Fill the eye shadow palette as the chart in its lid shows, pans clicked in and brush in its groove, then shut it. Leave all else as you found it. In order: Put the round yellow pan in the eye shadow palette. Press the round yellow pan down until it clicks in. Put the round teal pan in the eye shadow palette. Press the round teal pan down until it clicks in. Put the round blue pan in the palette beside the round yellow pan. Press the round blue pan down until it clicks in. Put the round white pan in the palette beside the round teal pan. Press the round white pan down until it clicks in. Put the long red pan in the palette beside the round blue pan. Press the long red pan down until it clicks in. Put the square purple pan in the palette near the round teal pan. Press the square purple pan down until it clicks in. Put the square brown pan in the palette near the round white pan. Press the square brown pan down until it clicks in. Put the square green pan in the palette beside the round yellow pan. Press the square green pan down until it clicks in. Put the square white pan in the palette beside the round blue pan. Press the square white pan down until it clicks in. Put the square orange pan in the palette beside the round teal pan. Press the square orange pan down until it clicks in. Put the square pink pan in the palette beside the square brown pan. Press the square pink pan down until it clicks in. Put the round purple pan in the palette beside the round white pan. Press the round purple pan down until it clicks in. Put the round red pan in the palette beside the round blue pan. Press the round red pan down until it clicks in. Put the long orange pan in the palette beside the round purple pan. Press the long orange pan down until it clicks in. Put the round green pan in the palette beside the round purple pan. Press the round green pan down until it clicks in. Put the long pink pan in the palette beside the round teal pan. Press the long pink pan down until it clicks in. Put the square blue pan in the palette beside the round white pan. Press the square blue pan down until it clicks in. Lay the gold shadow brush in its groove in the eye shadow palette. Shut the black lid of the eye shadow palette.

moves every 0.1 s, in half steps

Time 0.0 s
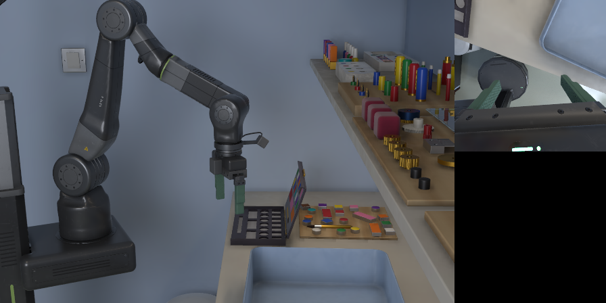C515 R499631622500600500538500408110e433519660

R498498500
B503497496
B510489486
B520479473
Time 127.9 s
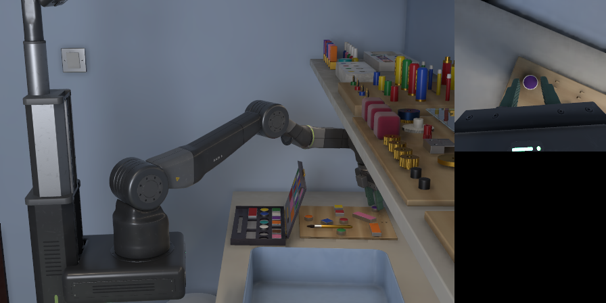C515 R619678742521597509538500408038e526593700

R497508497
hold
hold
R498496498500500500463
hold
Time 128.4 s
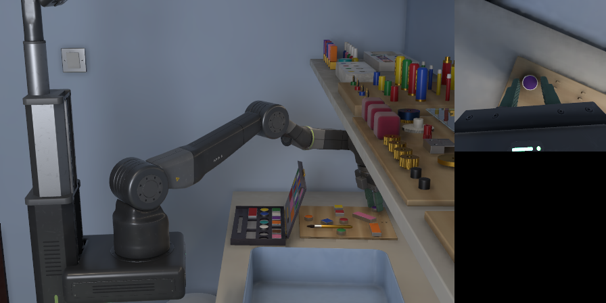C515 R619678742521597509538500408038e526594700

hold
hold
hold
hold
R495474497
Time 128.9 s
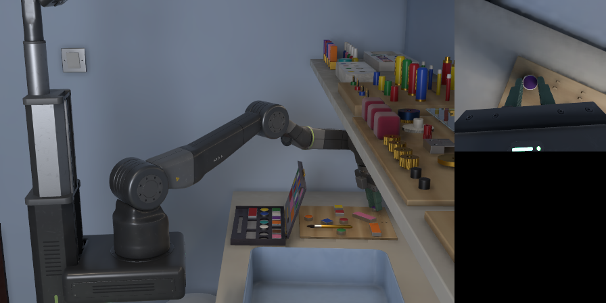C515 R619678742520598509538500408026e526594700

R488450494500498498500
R463432490499498496500
R437432484501496494500
R421434477500496490500
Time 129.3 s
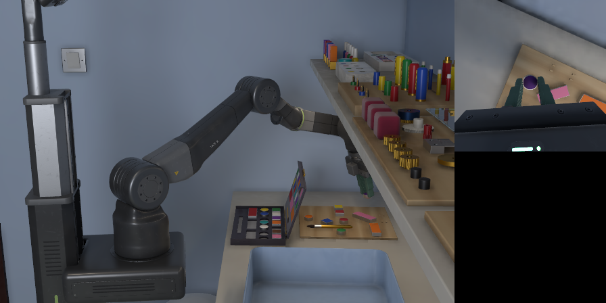C515 R609664740525596509540499408026e520575697

R416440474500496490500
R414444474500494492500
R414448472500494492500
R414448472500494492500
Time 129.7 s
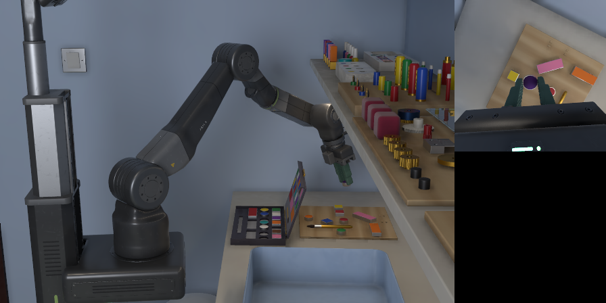C515 R591652734532594511544496410026e504551691

R414446472500494492500
R415442470500494492500
R419438469499494494500
R423434468500494498500
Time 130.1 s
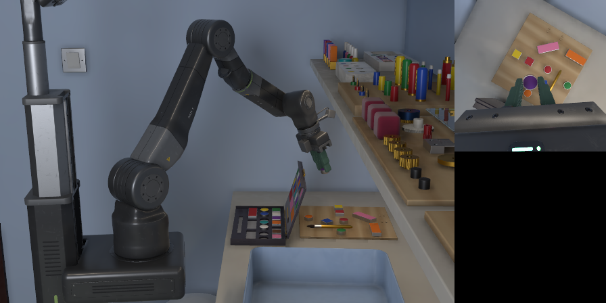C515 R573639728536592512548493412026e488534683

R427434467500494502500
R424446464499494504500
R417464459497492507500
R414494456497490507500
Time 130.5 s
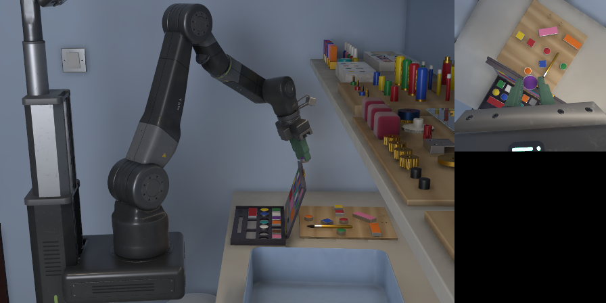C515 R555629720533593514553494415026e474523672

R414524454500492508500
R423550452498492509500
R434564452498492509500
R444574453498492509500
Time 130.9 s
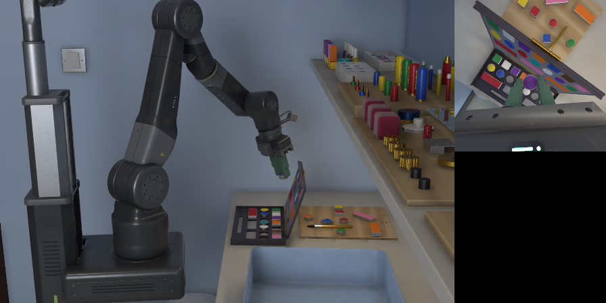C515 R539641710526595515558496419026e468520667

R450580452500492508500
R452584453500492508500
R455584455497492507500
R460584458497494507500
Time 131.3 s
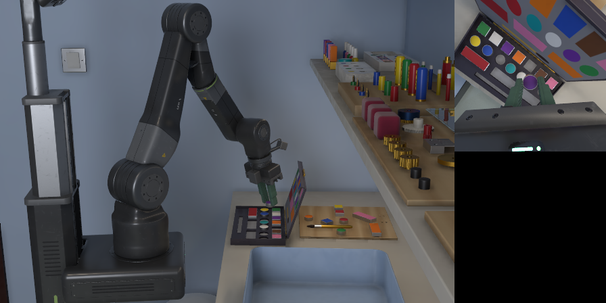C515 R529660700520597515563499423026e473523671

R465580463499494506500
R476566475
R489550486
R495526495498500500500
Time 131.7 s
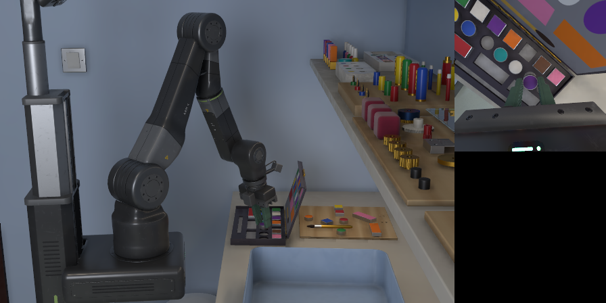C515 R525674695517597515565500424026e483529679

hold
hold
hold
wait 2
R502500500
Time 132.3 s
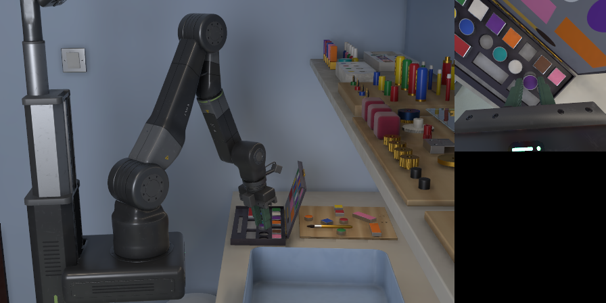C515 R524674695517597514565500424026e483530679

hold
hold
hold
R500508498
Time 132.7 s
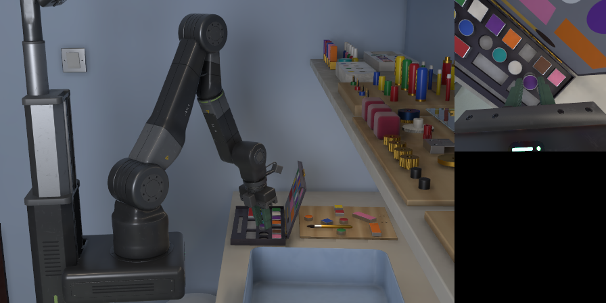C515 R525674696517597514565500424026e483530680

R500514500
R500514500
R498510498
R498508498
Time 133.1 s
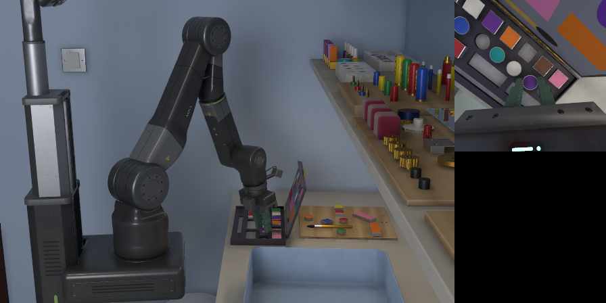C515 R525677696517597514565500424026e486532682

R500506500
R500504498
hold
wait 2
R500500498500500500510
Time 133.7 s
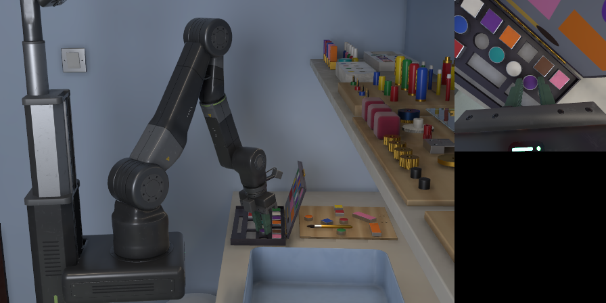C515 R525678696517597514565500424026e486533683

R500498498500500500505
R500498498
hold
hold
hold
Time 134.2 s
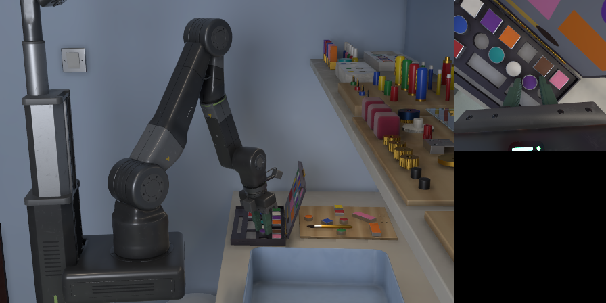C515 R525678696517597514565500424031e487533683

R500494498
R498484498
R500484500497500505500
R500492500489500515500
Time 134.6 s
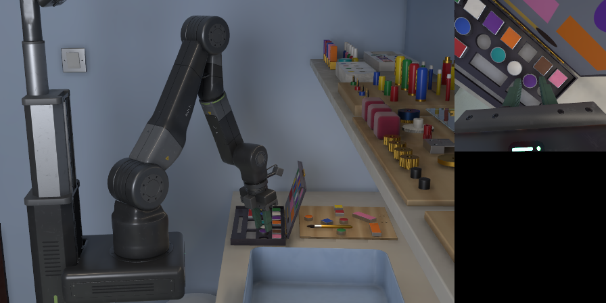C515 R525676696514598512565500424031e485532681

R500500498482500520486
R498502498481500523500
R498500498486500518500
R500498498494500508500
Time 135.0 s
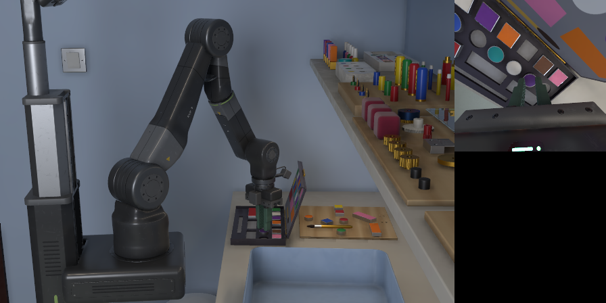C515 R525676696500600500565500424017e487533683

R500502498
R498508498
R498514498
R500514498
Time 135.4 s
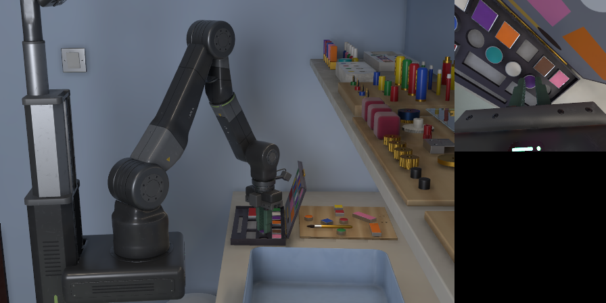C515 R525678696500600500565500424017e488535684

R500514498
R500518498
R500520498
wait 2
R500508498
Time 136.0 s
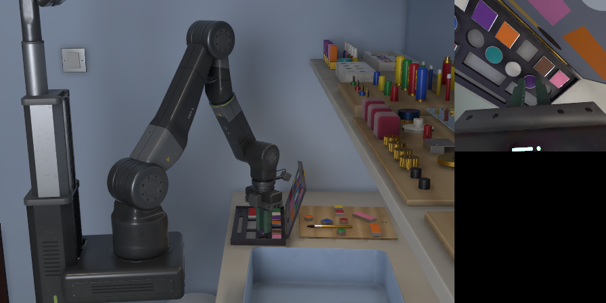C515 R525678696500600500565500424017e489535684

R500494498
R501474496
R503454487500500500520
R516444463502500500500
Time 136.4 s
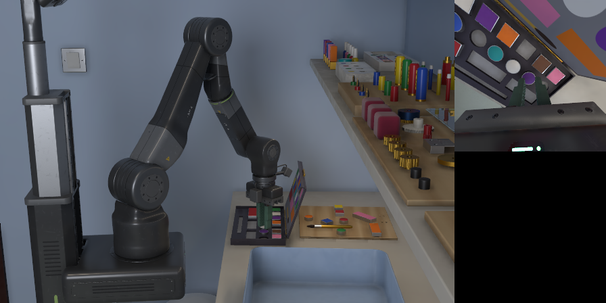C515 R525673695500600500565500424017e486532680

R529440438504498499500
R540444423504498499500
R545450420504500499500
R554458422504500501500
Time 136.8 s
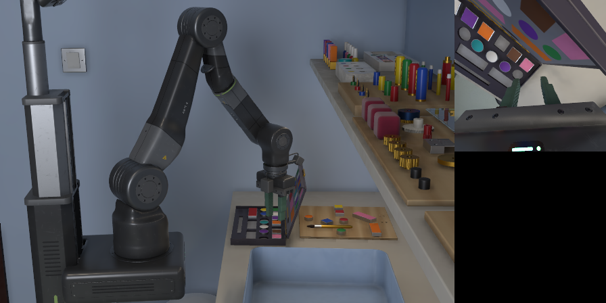C515 R534661679500600504566502425037e483525665

R565464426504498501500
R576474438504498501500
R585482452502498502500
R594490481
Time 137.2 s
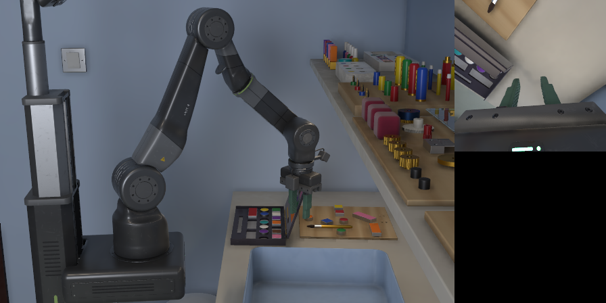C515 R550655666499600507567506426037e490526657

R594498509500500502500
R584506542
R569510568498500498500
R554514586495498497500
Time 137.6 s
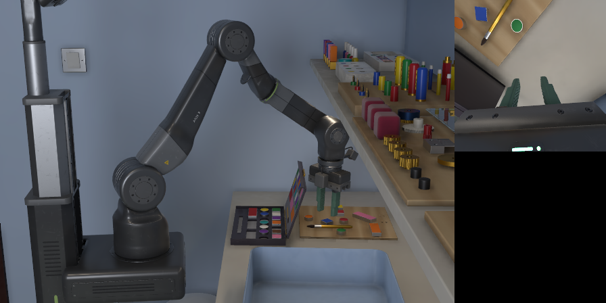C515 R569656674498600507567506426037e502535662

R545518590
R542520593498500498500
R540520593496500499500
R538522594495500497500
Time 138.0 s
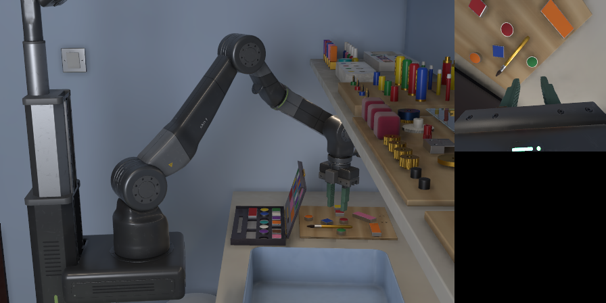C515 R579660694498600503567503426037e509545674

R537524592497500497500
R534528585498500498500
R529532573498500498500
R519534547
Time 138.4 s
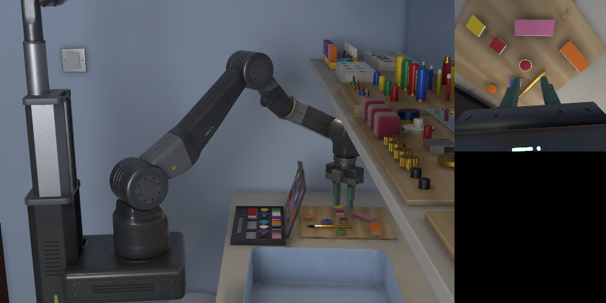C515 R587667713499600500567500426037e515557686

R506534519
R500520502
hold
hold
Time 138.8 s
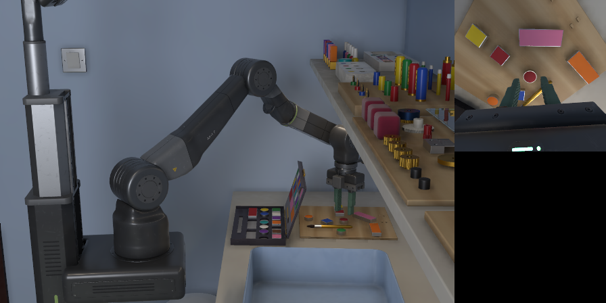C515 R588672716500600500567500426037e516561688

hold
hold
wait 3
R498512498
R498524498
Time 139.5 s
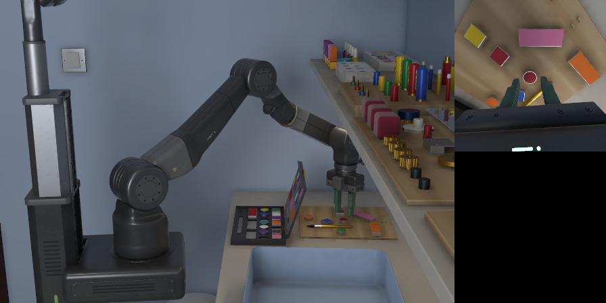C515 R588674716500600500567500426037e517562689

R498526498
R498522498
R498514498
R500506498
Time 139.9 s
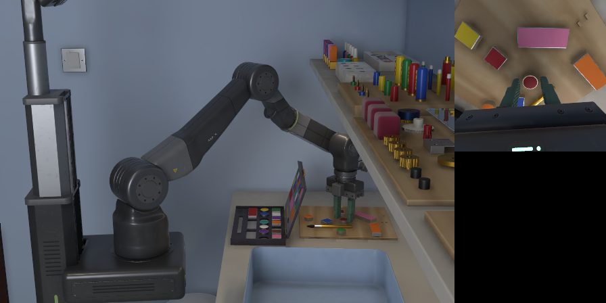C515 R588678716500600500567500426037e518564690

hold
R498500498
R498498498500500498463
hold
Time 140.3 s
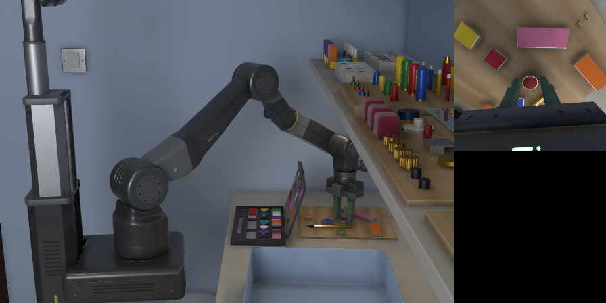C515 R588678716500600500567500426037e518564690

hold
hold
hold
hold
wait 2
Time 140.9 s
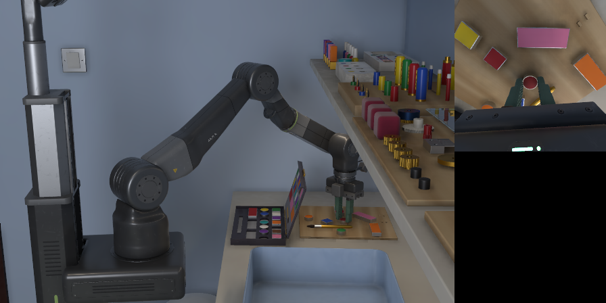C515 R588678716500600500567500426026e518564690

R498478500
R495458507
R483454535497500503500
R473462563493498504500
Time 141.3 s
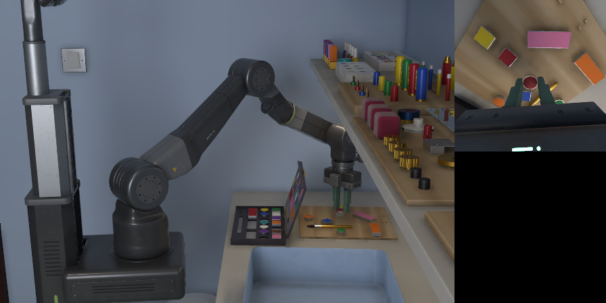C515 R586671722499600498568499426026e515562691

R465472582490498502500
R458478587490500502500
R451484589490500502500
R446488588492498502500
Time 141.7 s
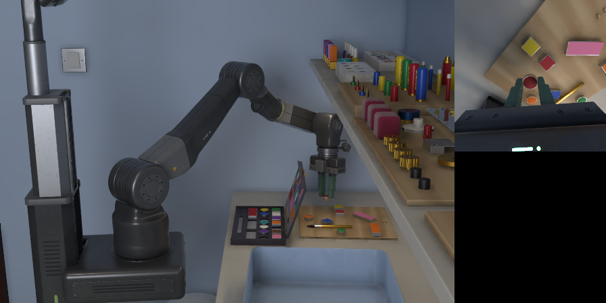C515 R577667741498599490568494427026e509565702

R441492583494498501500
R433496577494498501500
R426498570496496499500
R420500563495496497500
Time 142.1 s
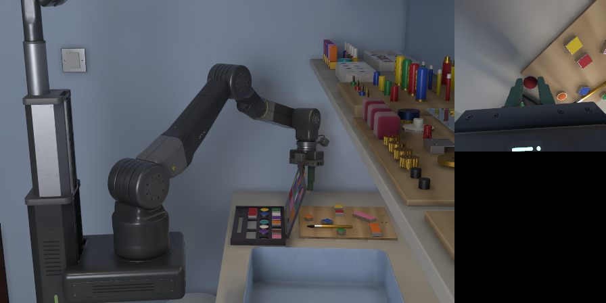C515 R561666759498599485570491429026e500567712

R413500540497498497500
R407500515501500496500
R409498478503502497500
R418500447506502499500
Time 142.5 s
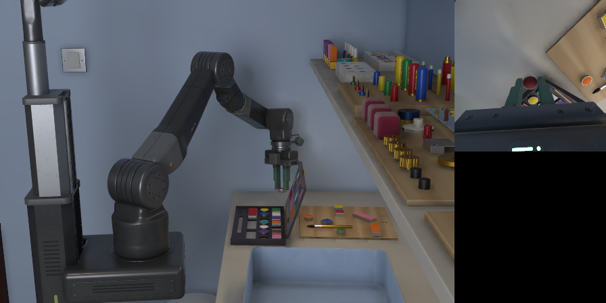C515 R542667759501599486569489429026e489559713

R437502422508504500500
R451502411509504502500
R462504404511504502500
R466508403511504502500
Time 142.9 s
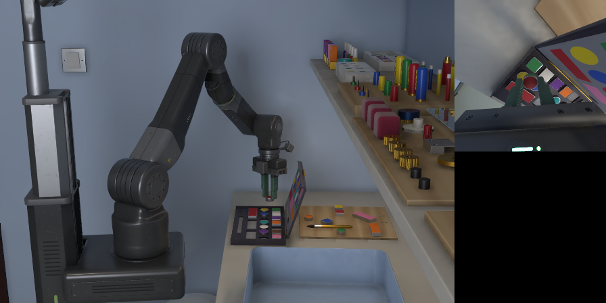C515 R532668739500600494567495426026e483544702

R470510406510504500500
R473514418510504500500
R481522445
R492526473
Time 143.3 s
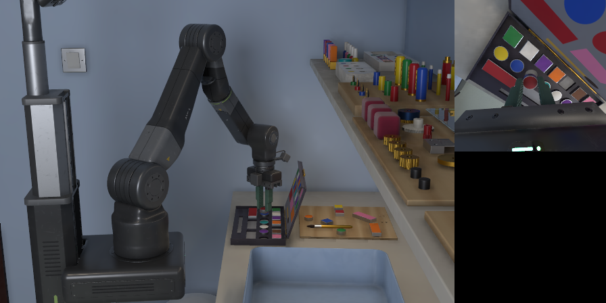C515 R527672725500600500566500424026e483538694

R498518490500500500500
hold
hold
hold
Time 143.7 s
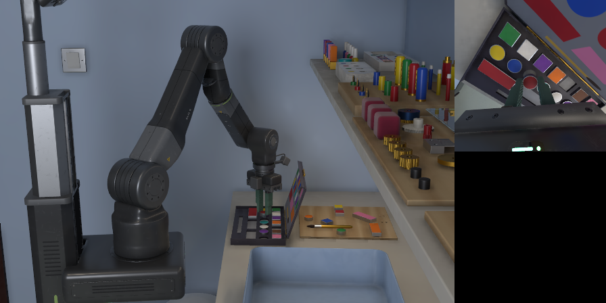C515 R527674724500600500565500424026e484539695

R500508498
R500514498
R498514500
R498510500
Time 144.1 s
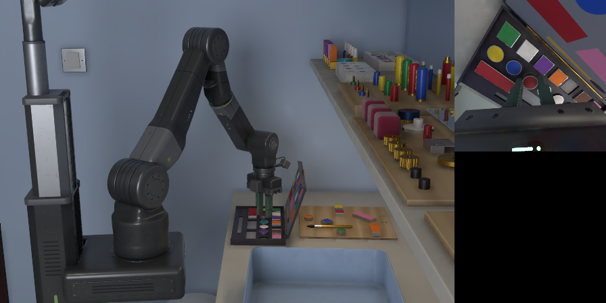C515 R527677724500600500566500424026e485540696

R500508498
R500504498
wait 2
R500498498500500500510
R500498498500500500505
hold
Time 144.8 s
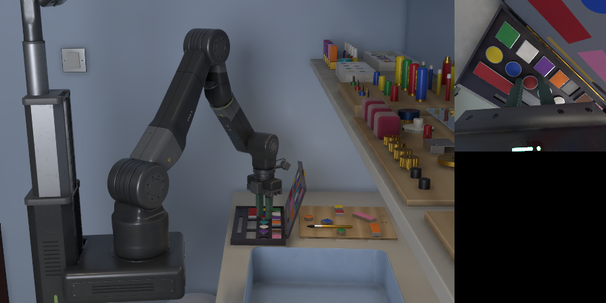C515 R527678724500600500566500424026e485541697

hold
hold
hold
hold
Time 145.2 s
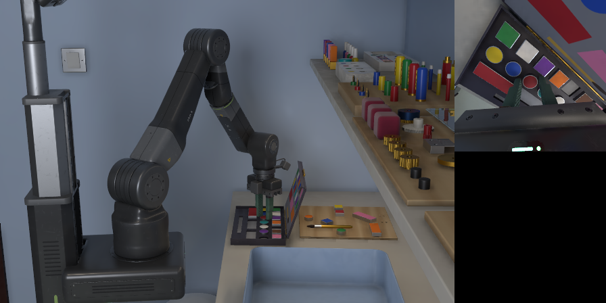C515 R527678724500600500566500424031e485541697

R498494498
R498488498502500500486
hold
hold
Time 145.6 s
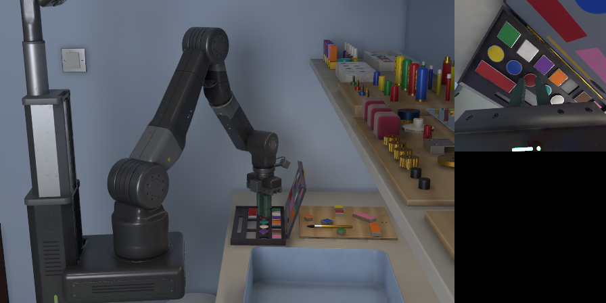C515 R527676724500600501565500424017e485540696

R500506498
R500510498
R500512500
R498512500
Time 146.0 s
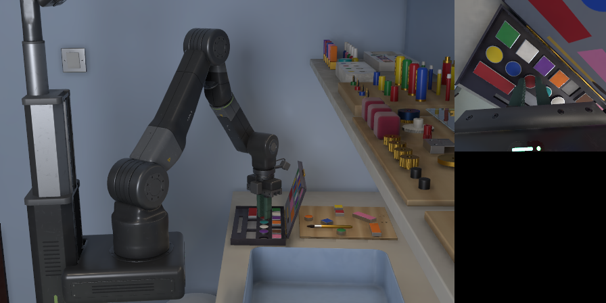C515 R527678724500600500566500424017e485541697

R498518500
R500522498
hold
hold
R500508498
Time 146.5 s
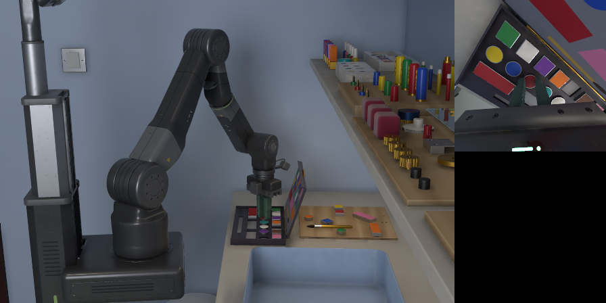C515 R527678724500600501566500424017e485541697

R499494496
R499476494
R499456488500500500520
R503446460500494500500
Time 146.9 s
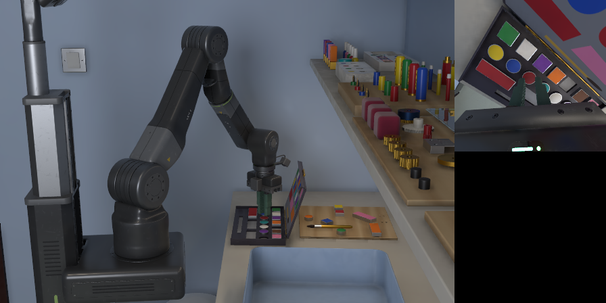C515 R527673723500600500565500424017e483538694

R507446431502490500500
R509450412502488500500
R509458406500486498500
R511464403500486498500
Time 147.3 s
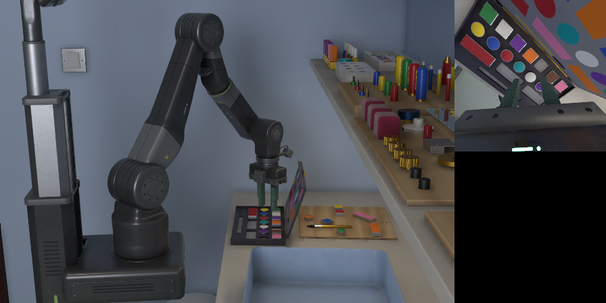C515 R529663705501600501572501431037e481529679

R514466400500486500500
R518468399500484500500
R525470402500484498500
R536476408500484498500
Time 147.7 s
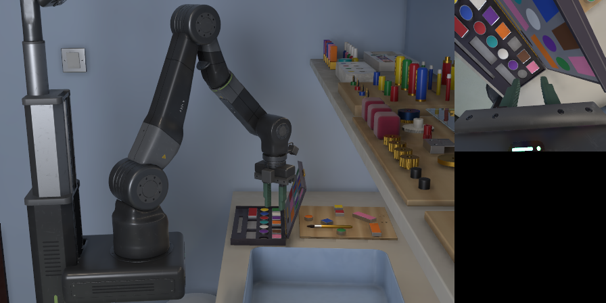C515 R533656684501600502580501440037e479523665

R553482416500482500500
R572488430500480500500
R586494447500480500500
R596500470500480500500
